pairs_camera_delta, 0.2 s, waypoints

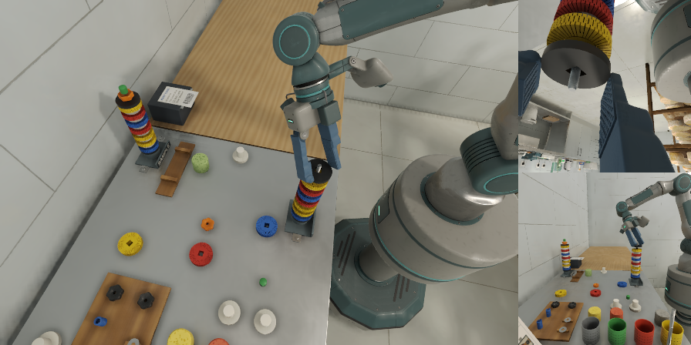R 150 -19 575, 34 83 44, 84 -48 25, 56. Camera 714, 4 -55 -83

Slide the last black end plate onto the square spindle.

position x=-1 y=+6 z=+10 rotation rx=+0.1 ry=-0.1 rz=+0.1 grip=-14
